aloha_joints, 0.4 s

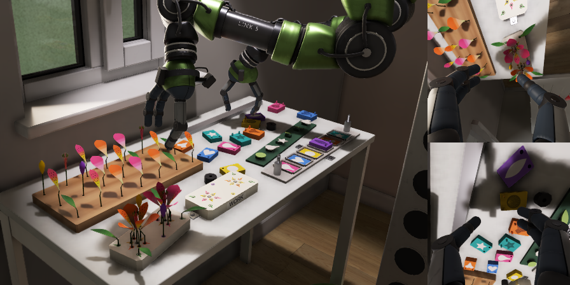R joints -10 4 71 18 -38 152, 527 -118 65, 0 0 -100, -89 -46 0, 63, tips 0 -41 146, 12 40 147, -12 39 147. L joints 30 -14 118 -32 -112 -56, 317 422 221, 24 14 -96, -92 35 -18, 64, tips 0 41 146, 12 -40 147, -12 -40 147. Torso joints 789. Base. Camera -318 1021 608, 58 -69 -43, -76 -65 4
[0.530, -0.251, 2.051, -0.558, -1.950, -0.969, 0.51, 0.000, 0.041, 0.146, 0.012, -0.040, 0.147, -0.012, -0.040, 0.147, -0.181, 0.076, 1.246, 0.311, -0.669, 2.661, 0.50, 0.000, -0.041, 0.146, 0.012, 0.040, 0.147, -0.012, 0.039, 0.147, 0.789, 0.000, 0.000, 0.000]

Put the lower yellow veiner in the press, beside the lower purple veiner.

[0.529, -0.249, 2.048, -0.558, -1.951, -0.968, 0.51, 0.000, 0.041, 0.146, 0.012, -0.039, 0.147, -0.012, -0.040, 0.147, -0.115, 0.001, 1.333, 0.351, -0.698, 2.595, 0.50, 0.000, -0.041, 0.146, 0.012, 0.040, 0.147, -0.012, 0.039, 0.147, 0.789, 0.000, 0.000, 0.000]
